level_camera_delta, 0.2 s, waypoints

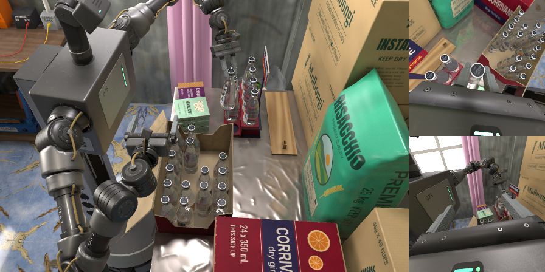R -131 727 649, 9 7 99, 99 -11 -8, 110. L 120 900 1065, 24 77 -59, -92 -1 -39, 29. Base. Camera 1279, 1 78 63, 100 -1 0

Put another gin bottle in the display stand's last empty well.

R500500499 L513557510500498498472 B500500499
